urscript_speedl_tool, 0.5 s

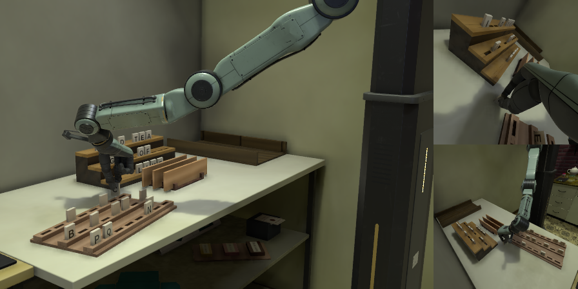R -317 434 1476, 2 100 4, 44 -5 89, 0, tips 19 45 149, 22 67 151, 8 53 87, -13 48 77. Base. Camera 477, 0 20 98, 100 -1 0

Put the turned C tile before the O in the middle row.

speedl(in_tool([0.024, 0.063, -0.067, 0.00, 0.02, -0.33]), a=5)
rq_move(254)
set_thumb([0.000, 0.000, 0.000])
set_index([0.000, -0.002, -0.001])
set_middle([0.000, 0.000, -0.009])
set_ring([0.000, 0.001, -0.007])
set_base([0.000, 0.000, 0.000])
